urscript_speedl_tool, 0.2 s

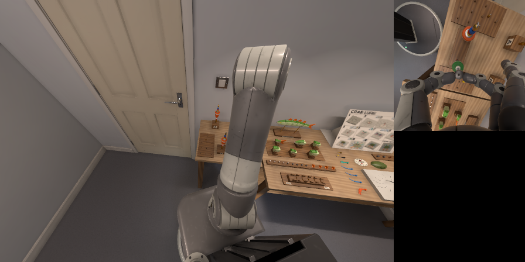R 288 669 516, -16 99 3, -14 -6 99, 14, tips 0 -20 158, 30 100 173, 0 17 160, -30 100 174. Camera 871, 0 77 64, 100 0 0

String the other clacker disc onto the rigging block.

speedl(in_tool([0.000, 0.000, 0.000, 0.00, 0.00, 0.00]), a=5)
rq_move(228)
set_thumb([0.000, -0.019, 0.004])
set_index([0.000, 0.000, 0.000])
set_middle([0.000, 0.018, 0.003])
set_ring([0.000, 0.000, 0.000])
